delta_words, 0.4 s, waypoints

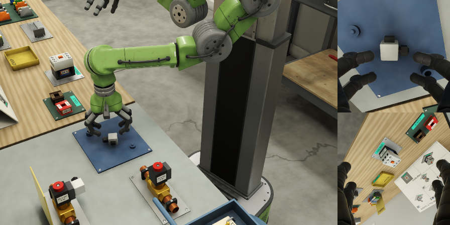R -242 559 1332, -47 86 -19, -25 -34 -91, 126, tips 18 -74 147, 18 74 147, -18 74 147, -18 -74 147. L -185 791 932, 0 100 0, -99 0 -12, 53, tips 18 34 134, 18 -35 134, -18 -34 134, -18 34 134. Base. Camera 830, 0 61 79, 100 0 0

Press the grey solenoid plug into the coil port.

R right 0i500500500m500500500r500500500 L down 28 near 1 ccw 1 open 1t500501501i500500501m500500500r500500500 B500500500
